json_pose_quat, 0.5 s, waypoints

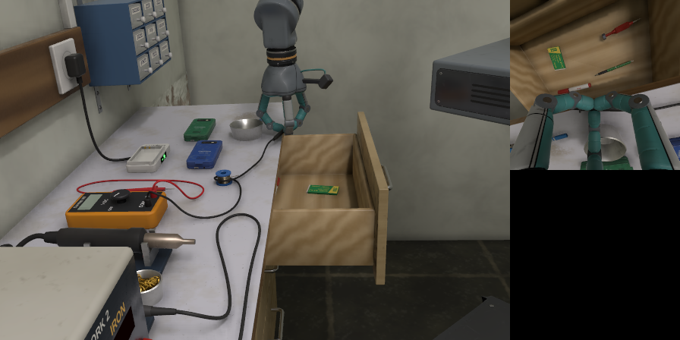R 500 216 195, 2 -4 -100, 7 100 -4, 4, tips 0 -10 131, 6 2 131, -12 6 131. Camera -267 898 552, 73 -56 -39, -63 -77 -7
{"arm": {"position": [0.500, 0.216, 0.195], "rotation": [0.009, 0.034, 0.999, -0.018], "gripper": 0.004, "thumb": [0.000, -0.010, 0.131], "index": [0.006, 0.002, 0.131], "middle": [-0.012, 0.006, 0.131]}}

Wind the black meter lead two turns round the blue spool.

{"arm": {"position": [0.511, 0.198, 0.194], "rotation": [0.008, 0.041, 0.999, -0.016], "gripper": 0.000, "thumb": [0.000, -0.003, 0.126], "index": [-0.005, -0.003, 0.122], "middle": [0.001, -0.001, 0.122]}}
